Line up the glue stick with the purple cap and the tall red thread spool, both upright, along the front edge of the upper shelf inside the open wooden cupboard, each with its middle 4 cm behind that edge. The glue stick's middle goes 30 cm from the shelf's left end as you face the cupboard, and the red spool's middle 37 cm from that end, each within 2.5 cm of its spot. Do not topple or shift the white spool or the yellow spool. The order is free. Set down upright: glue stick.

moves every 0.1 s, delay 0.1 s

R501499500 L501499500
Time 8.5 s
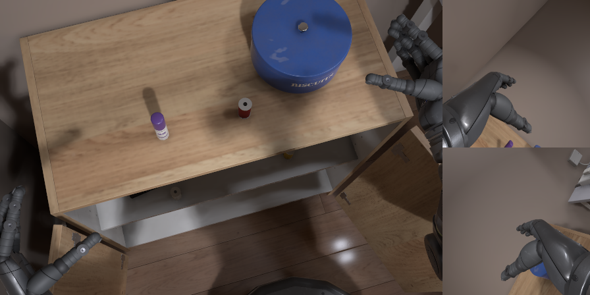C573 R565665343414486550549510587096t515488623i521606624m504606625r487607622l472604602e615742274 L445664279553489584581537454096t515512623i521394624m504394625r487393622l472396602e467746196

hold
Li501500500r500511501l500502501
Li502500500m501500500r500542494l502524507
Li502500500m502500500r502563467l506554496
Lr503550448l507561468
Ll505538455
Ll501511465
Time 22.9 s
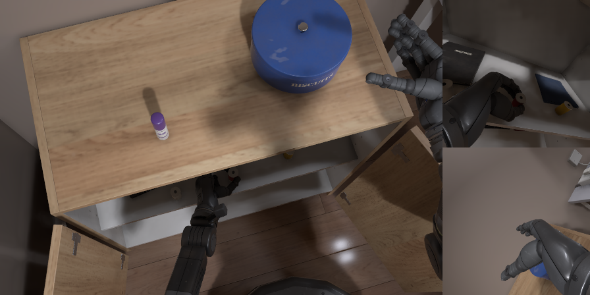C573 R565665343415486550549510587096t515488623i521606624m504606625r487607622l472604602e615742274 L508813332569554549558500418020t516473624i524438625m506437625r490457556l478459551e475746226

L501505499
L500504499
L500498499
L500498499
hold
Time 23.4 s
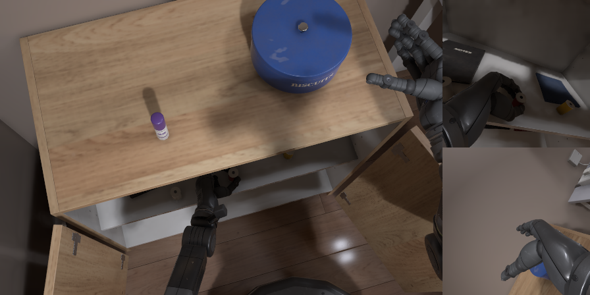C573 R565665343415486550549510587096t515488623i521606624m504606625r487607622l472604602e615742274 L508815332569554549558500418020t516473624i524438625m507437625r490457556l478459551e475745226

hold
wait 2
Lt500489497i499505498m500505498
Lt500497500i500501500m500501500
Lt500501500i500499500m500499500
Lt500501500i500499500m500499500
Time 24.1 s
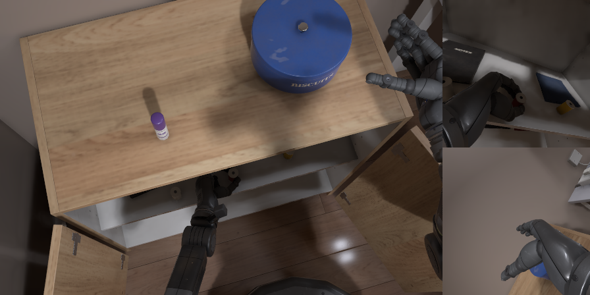C573 R565665343415486550549510587096t515488623i521606624m504606625r487607622l472604602e615742274 L508815332569554549558500418022t516474625i524437626m507437625r490457556l478459551e475745227

Lt500501500i500498500m500498500
Lt500502500i500497500m500497500
Lt500506500i500492500m500493500r500501502l500501501
Lt500510500i500488500m500488500r500502504l500501503
Lt499508500i500489500m500489500r500503505
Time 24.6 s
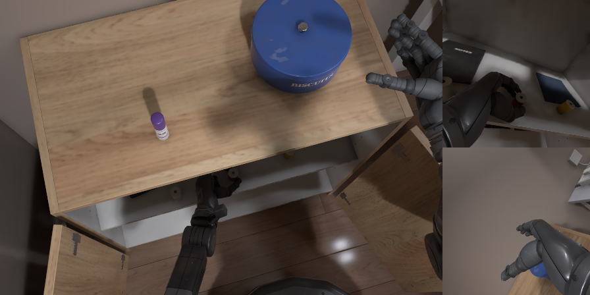C573 R565665343415486550549510587096t515488623i521606624m504606625r487607622l472604602e615742274 L508815332569554549558500418033t516479625i524431626m507431625r490458557l478459552e475745227

Lr500501506l501501505
hold
Lr500499503l500500503
Lr500500502l500500502
Lr500500502l500500502
L499498499
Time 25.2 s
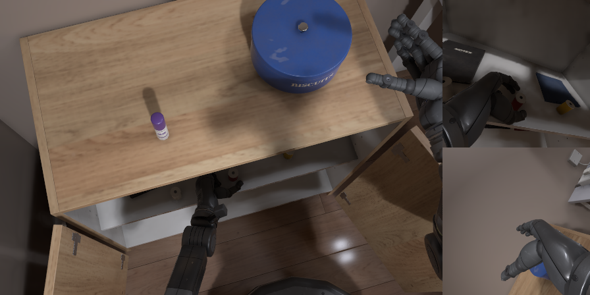C573 R565665343415486550549510587096t515488623i521606624m504606625r487607622l472604602e615742274 L508815332569554549558500418048t515485625i524422626m507422625r490459565l478460558e475745227

L497493496r500501501
L494486493499501500500
L491477487499502500500
L489468483499503501500
L489459476500504501500
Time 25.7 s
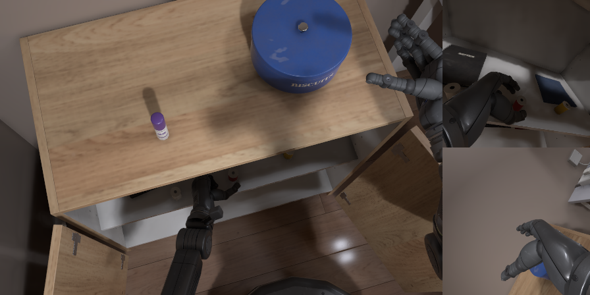C573 R565665343414486550549510587096t515488623i521606624m504606625r487607622l472604602e615742274 L505807327569555547556499417048t515485625i524422626m507422625r490460566l478460559e470746216

L490452473500505500500
L492451470500505500500
L494450469500505500500
L496450468500505500500
L496451469500504499500
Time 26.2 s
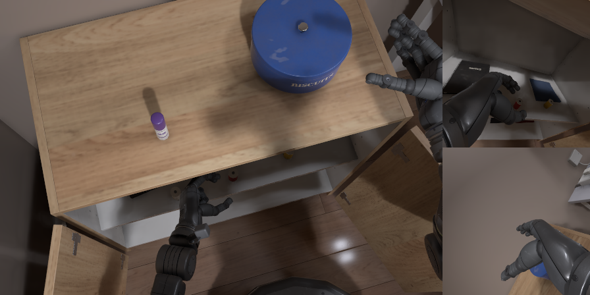C573 R565665343414486550549510587096t515488623i521606624m504606625r487607622l472604602e615742274 L500785313572556541550500413048t515485625i524422626m507422625r490460566l478460559e463744199

L496452470501504499500
L495450469
L494450471501503499500
L493449473501504499500
L492448478502505499500e465464487
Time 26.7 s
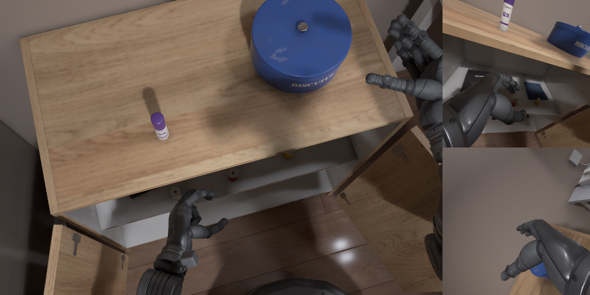C573 R565665343414486550549510587096t515488623i521606624m504606625r487607622l472604602e615742274 L497760298574555538545500411048t515485625i524422626m507422625r490460566l478460559e453736183

L491446483501506500500
L491445489500508500500
L491442494500509500500
L489444500500510499500
L486443505500509499500
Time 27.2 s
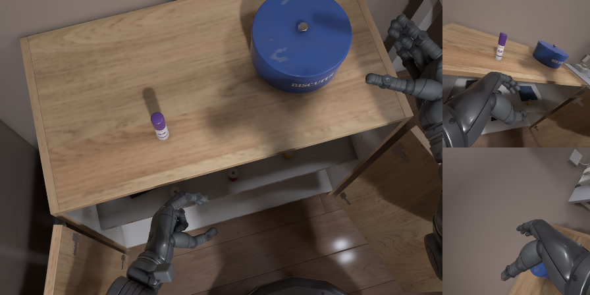C573 R565665343415486550549510587096t515488623i521606624m504606625r487607622l472604602e615742274 L492730291579555527532501405048t515485625i524422626m507422625r490460566l478460559e430708183

L481446511500508500500
L477449516501506500500
L473456523501502500500
L471464530501498500500
L471475538501494500500
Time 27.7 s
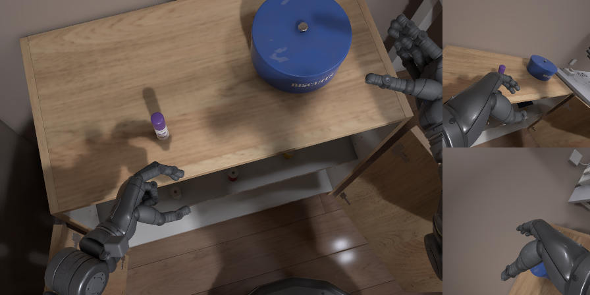C573 R565665343415486550549510587096t515488623i521606624m504606625r487607622l472604602e615742274 L479706300580555522526502403048t515485625i524422626m507422625r490460566l478460559e424697192

L473485543500491500500
L477494545500488500500
L481500543499486500500
L486504537499487499500
L490504530499489500500
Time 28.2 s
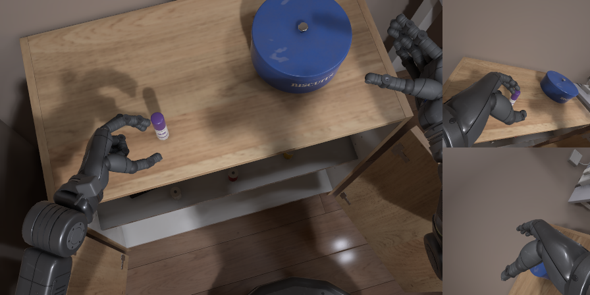C573 R564665343415486550549510587096t515488623i521606624m504606625r487607622l472604602e615742274 L467703323575555536543500410048t515485625i524422626m507422625r490460566l478460559e427705210

L494504521500491500500
L497502513500494500500
L499501506500497500500
hold
hold
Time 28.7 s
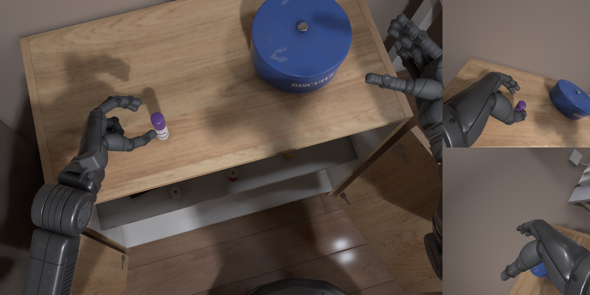C573 R565665343415486550549510587096t515488623i521606624m504606625r487607622l472604602e615742274 L465705330572555543551500414048t515485625i524422626m507422625r490460566l478460559e429708215

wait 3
L502498499
hold
hold
L502500500t500499500i500501500m500501500
L503503501t500496500i499502500m499502500
L505508501t501491499i499504499m499504499r500499498l501500499
L508514503t500497500i500502500m500501500r500499500l501501500
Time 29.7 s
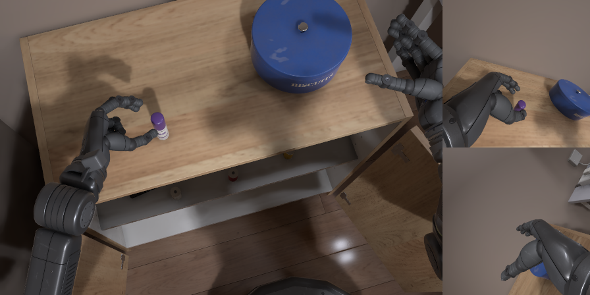C573 R565665343415486550549510587096t515488623i521606624m504606625r487607622l472604602e615742274 L466706330572555543551500414042t515481625i523424625m506424625r490460565l478460559e430709216

L510519504t500502500i501500500r500500501
L510518505i500499500l500500501
L509515504i500499500
L507511503
L506507501
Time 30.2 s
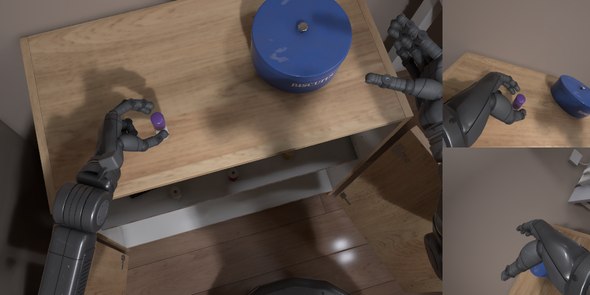C573 R565665343415486550549510587096t515488623i521606624m504606625r487607622l472604602e615742274 L470715332572555543551500414044t515483625i524424625m506424625r490460566l479461560e432713217

L503502500
hold
hold
Lt500494500i500505500m500505500
hold
Li500505500m500505500
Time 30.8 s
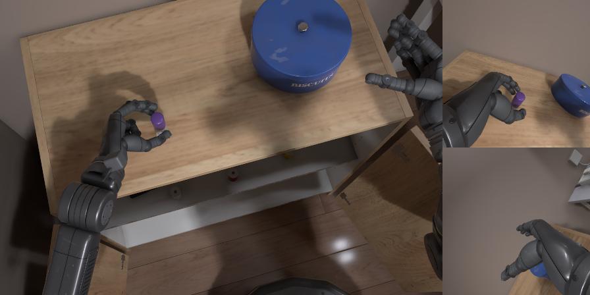C573 R565665343415486550549510587096t515488623i521606624m504606625r487607622l472604602e615742274 L471716332572555543551500414039t515480625i524426625m506426625r490460566l479461560e433714217

Lt500495500i500505500m500505500
Lt500496500i500505500m500505500
Lt500495500i500505500m500505500
Lt500495500i500505500m500505500
Lt500495500i500505500m500505500
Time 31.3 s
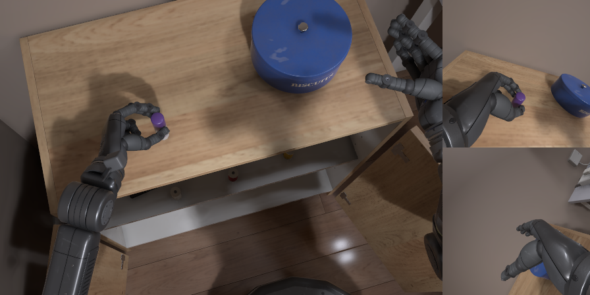C573 R565665343415486550549510587096t515488623i521606624m504606625r487607622l472604602e615742274 L471716332572555543551500414023t515473625i524435625m506434626r490460566l479461560e433714217

Lt500498500i500505500m500501500
Lt500498499i500501500m500501499
Lt500492498i499502499m500504498r500500499l500500499
Lt501486496i499505498m499506497r500500497l500500497
Lt501484496i499507498m499508498l501500497
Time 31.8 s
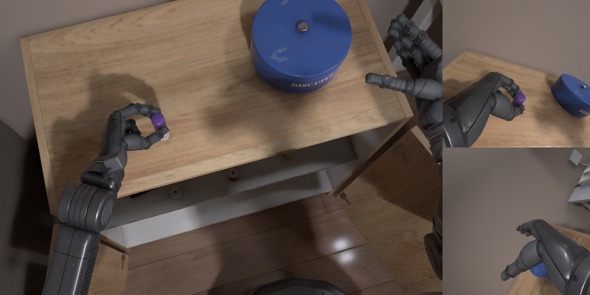C573 R565665343415486550549510587096t515488623i521606624m504606625r487607622l472604602e615742274 L471716332572555543551500414020t515471624i524437625m506436625r490460565l479461558e433714217

Lr500500497
L501497500i499507498r500500497l501499498
L501493500t501486496m500508497r500500497l500500498
L501488499r500500497l500500498
L501484499r500500497l500500498
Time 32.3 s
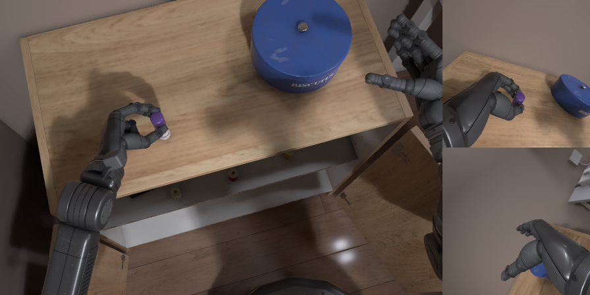C573 R565665343415486550549510587096t515488623i521606624m504606625r487607622l472604602e615742274 L471714333572555543551500414019t515470624i524437625m506436626r490460560l479460555e433713217

L501485499
L501487499r500499497l500499498
L501491499
hold
Lr499499499l500499499
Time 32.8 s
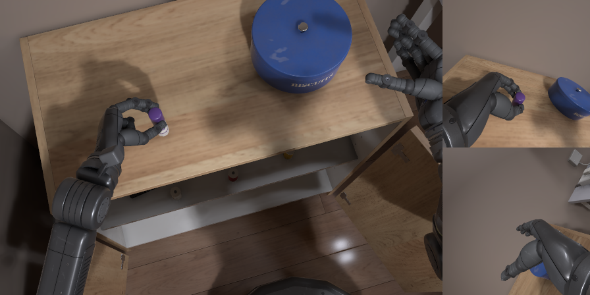C573 R565665343415486550549510587096t515488623i521606624m504606625r487607622l472604602e615742274 L471709332572555543551500414019t515470624i524437625m506436626r490459557l479459552e432712219

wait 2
L503497494500502500500r500498499
L504495486500505500500
L506494476500508500500
L508494466500511499500
L511496457500514499500
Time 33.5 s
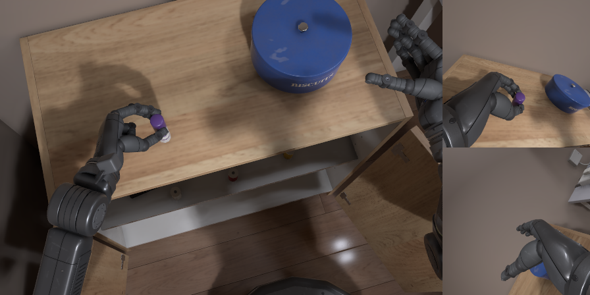C573 R565665343414486550549510587096t515488623i521606624m504606625r487607622l472604602e615742274 L472708326575555537544500410019t515470624i524437625m506436626r490457556l478458551e429709212

L512501451500515500500
L514511450500515500500
L515520451500513500500
L514531457500509500500
L513540463500506500500
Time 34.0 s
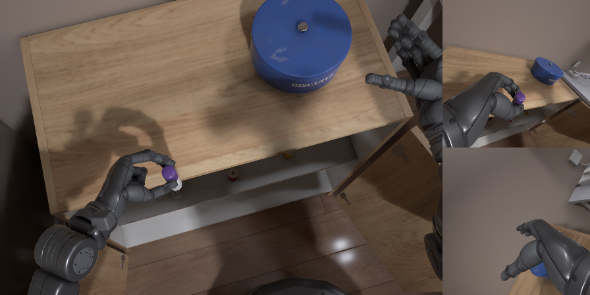C573 R565665343414486550549510587096t515488623i521606624m504606625r487607622l472604602e615742274 L479713301582554519522500403019t515470624i524437625m506436626r490457556l478458551e426701191

L512547471501502500500
L511551479e508509479
L510554486501497500500e512519485
L508555493501496500500
L508556499501495500500
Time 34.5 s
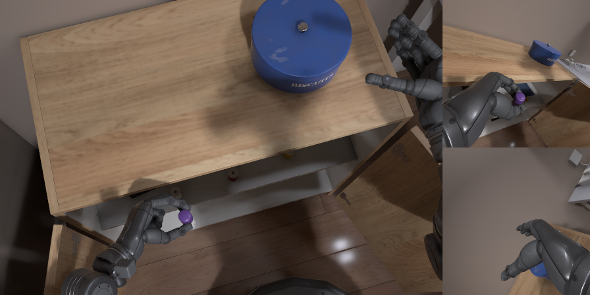C573 R565665343414486550549510587096t515488623i521606624m504606625r487607622l472604602e615742274 L483735290582554518521501402019t515470624i524437625m506436626r490457556l478458551e429704182

L507556505501494500500
L507554512501495500500
L507552518501496501500
L506549526
L505545531
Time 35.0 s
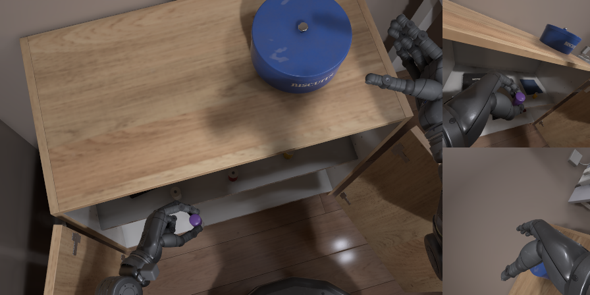C573 R565665343415486550549510587096t515488623i521606624m504606625r487607622l472604602e615742274 L487767295580553526529503404019t515470624i524437625m506436626r490457556l478458551e445729185

L505543537499500501500
L505540538498501501500
L504536537498502501500
L503533535
L503529531499501501500
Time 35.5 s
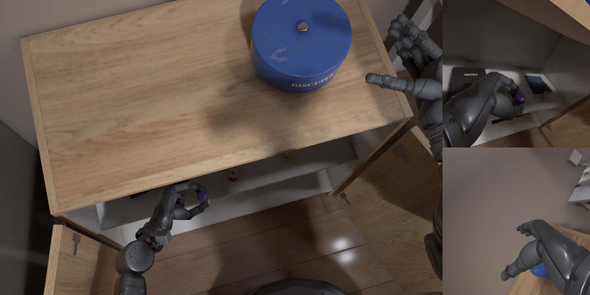C573 R565665343415486550549510587096t515488623i521606624m504606625r487607622l472604602e615742274 L490788314581554524527501404019t515470624i524437625m506436626r490457556l478458551e460742207

L503525526
L503521522499500501500
L503516517
L502511512
L501508508
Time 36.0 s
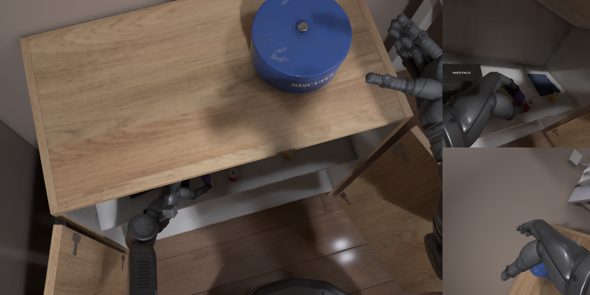C573 R565665343415486550549510587096t515488623i521606624m504606625r487607622l472604602e615742274 L491799326581555522526500404019t515470624i524437625m506436626r490457556l478458551e469744222

hold
hold
hold
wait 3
L501499500
L501501500
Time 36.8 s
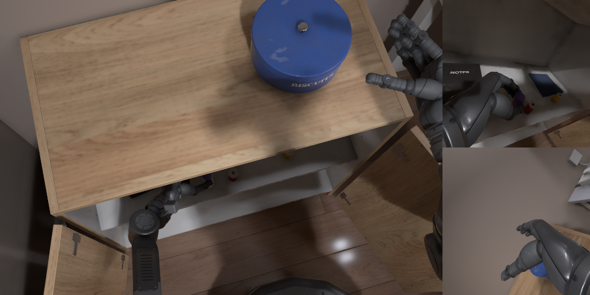C573 R565665343415486550549510587096t515488623i521606624m504606625r487607622l472604602e615742274 L491801327581555522527500404019t515470624i524437625m506436626r490457556l478458551e469744223

L501503500
L500505499
L500505499
L500505500
L500505500
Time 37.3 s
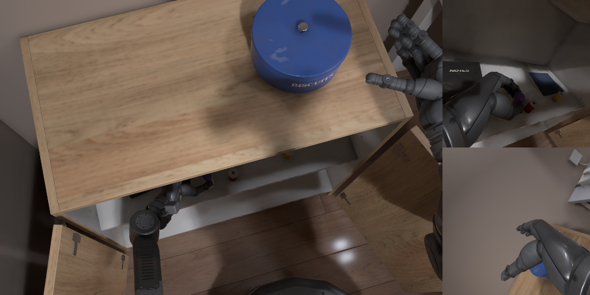C573 R565665343415486550549510587096t515488623i521606624m504606625r487607622l472604602e615742274 L491803327581555522527500404019t515470624i524437625m506436626r490457556l478458551e471745224

L500499500
L500498498
hold
hold
hold
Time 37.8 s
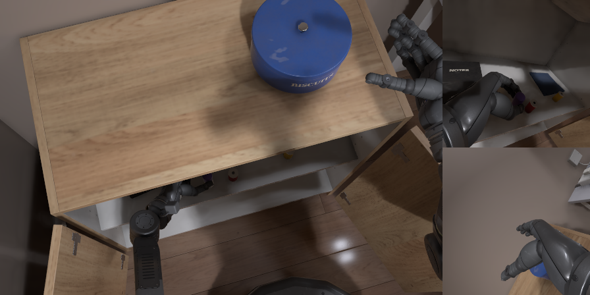C573 R565665343415486550549510587096t515488623i521606624m504606625r487607622l472604602e615742274 L491804327581555522527500404019t516470624i524437625m506436625r490457556l478458551e471745225

hold
Lt500487496
Lt500494499i499503499m500504499
Lt501500500i500499500m500499500
Lt500501500
Lt500501500i500498500m500498500
Lt500502500i500498500m500498500
Lt500503500i500497500m500497500
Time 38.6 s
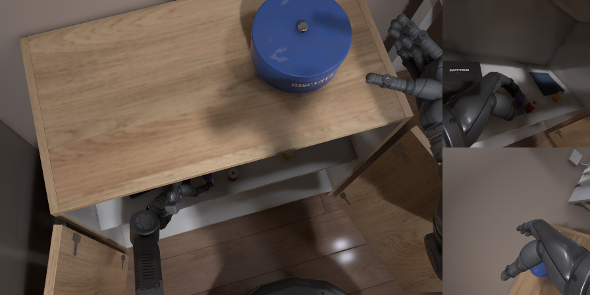C573 R565665343415486550549510587096t515488623i521606624m504606625r487607622l472604602e615742274 L491804327581555522527500404024t516473625i524435625m506434626r490457556l478458551e471745225

Lt500508500i500491500m500492500r500501502l500501503
Lt500511500i500488500m500488500r500502506
Lr500501504l501502506
Lr500503504
Lr500502504l500500503
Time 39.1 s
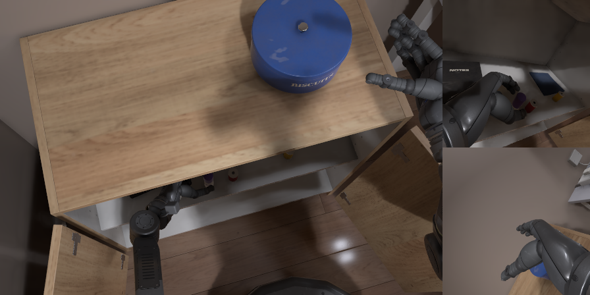C573 R565665343415486550549510587096t515488623i521606624m504606625r487607622l472604602e615742274 L491804327581555522527500404047t515484625i524423626m506422626r490459561l478460556e471745225

Ll500500502
hold
Lr500500502
L497497499r500499501l501500501
L493494498500499500500r500499501
L487490494500498500500r500499501
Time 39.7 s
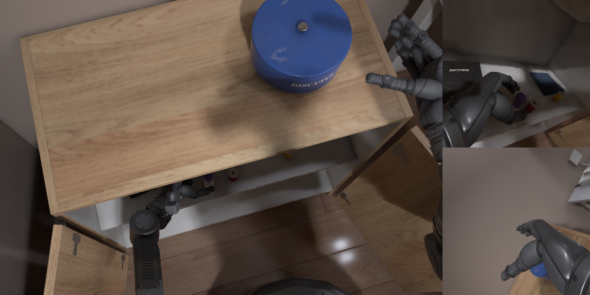C573 R565665343415486550549510587096t515488623i521606624m504606625r487607622l472604602e615742274 L491803327581555522527500404049t515485625i524422626m506421626r490460565l479461559e470744224

L482486490500498500500
L479481482500498500500
L481477472500498500500
L487476464
L493477459
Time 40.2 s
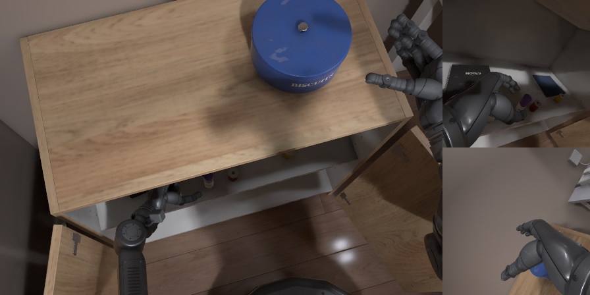C573 R565665343414486550549510587096t515488623i521606624m504606625r487607622l472604602e615742274 L482795318579555525530500405049t515485625i524422626m506421626r490460566l479460560e461743208

L498480462500502499500
L500484467500503499500
L501488476500503500500e488490479
L501492483500502500500
L501495491
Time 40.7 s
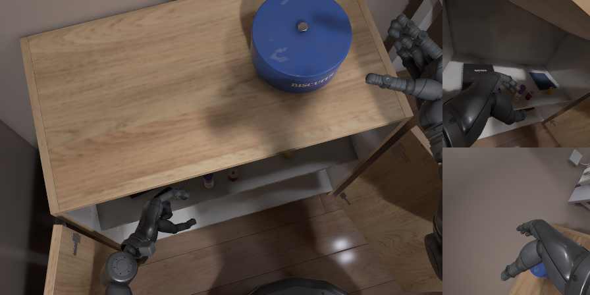C573 R565665343415486550549510587096t515488623i521606624m504606625r487607622l472604602e615742274 L481787302580555523528500404049t515485625i524422625m506421626r490460566l479460560e454738193

L501498496500501499500
hold
hold
hold
hold
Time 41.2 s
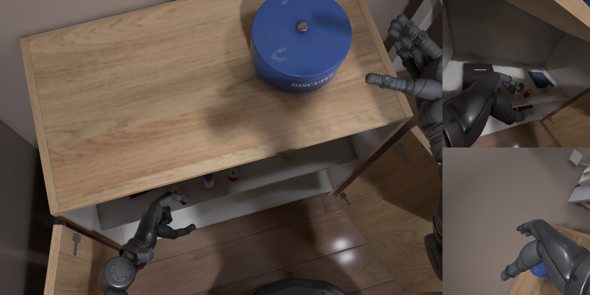C573 R565665343415486550549510587096t515488623i521606624m504606625r487607622l472604602e615742274 L481786300581555522527500404049t515485625i524422625m506421626r490460566l479460560e454738193

hold
L500499500
hold
hold
hold
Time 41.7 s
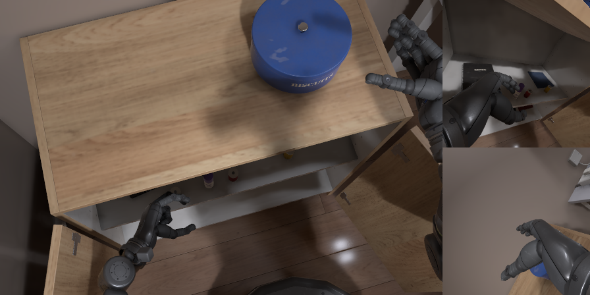C573 R565665343415486550549510587096t515488623i521606624m504606625r487607622l472604602e615742274 L481786301581555522527500404049t515485625i524422626m506421626r490460566l479460560e454738193

hold
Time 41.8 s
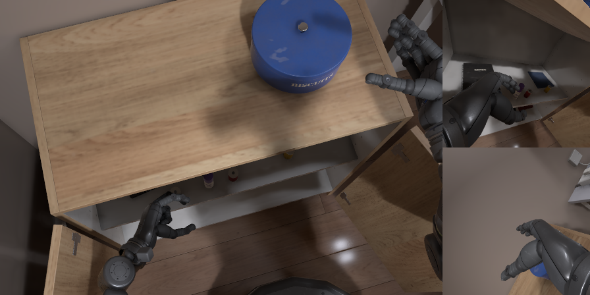C573 R565665343415486550549510587096t515488623i521606624m504606625r487607622l472604602e615742274 L481786301581555522527500404049t515485625i524422625m506421626r490460566l479460560e454738193

hold
hold
hold
hold
hold
hold
hold
hold
hold
L500499500
done
